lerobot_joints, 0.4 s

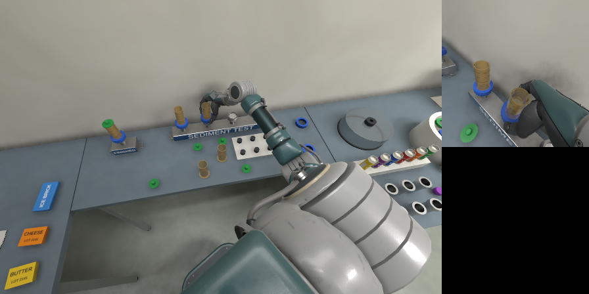R joints 11 34 6 86 52 -62 4, 568 -336 104, 7 37 -93, 99 -13 3, 46, tips 15 12 124, 24 73 125, 7 73 126, -10 43 56, -22 42 51. Torso joints 762. Base. Head -38 58. Camera 107 -48 710, 42 -33 -85, -62 -78 0
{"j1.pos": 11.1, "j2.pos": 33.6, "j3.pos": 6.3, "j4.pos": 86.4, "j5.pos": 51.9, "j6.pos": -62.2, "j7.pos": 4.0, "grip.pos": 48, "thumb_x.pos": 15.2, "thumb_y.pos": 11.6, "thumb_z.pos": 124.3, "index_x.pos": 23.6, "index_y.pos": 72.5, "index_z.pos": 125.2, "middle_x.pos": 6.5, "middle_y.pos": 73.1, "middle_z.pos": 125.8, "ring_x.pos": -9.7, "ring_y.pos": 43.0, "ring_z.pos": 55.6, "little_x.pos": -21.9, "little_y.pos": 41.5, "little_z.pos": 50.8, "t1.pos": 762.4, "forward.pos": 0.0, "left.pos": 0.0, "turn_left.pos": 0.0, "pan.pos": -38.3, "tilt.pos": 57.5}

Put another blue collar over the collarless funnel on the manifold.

{"j1.pos": 8.9, "j2.pos": 31.0, "j3.pos": 7.7, "j4.pos": 90.1, "j5.pos": 43.0, "j6.pos": -61.1, "j7.pos": 14.7, "grip.pos": 33, "thumb_x.pos": 15.9, "thumb_y.pos": 30.9, "thumb_z.pos": 121.9, "index_x.pos": 22.6, "index_y.pos": 63.6, "index_z.pos": 123.4, "middle_x.pos": 6.0, "middle_y.pos": 63.4, "middle_z.pos": 122.3, "ring_x.pos": -9.8, "ring_y.pos": 42.4, "ring_z.pos": 55.7, "little_x.pos": -21.6, "little_y.pos": 41.5, "little_z.pos": 50.8, "t1.pos": 762.2, "forward.pos": -0.1, "left.pos": 0.0, "turn_left.pos": 0.0, "pan.pos": -38.3, "tilt.pos": 57.5}
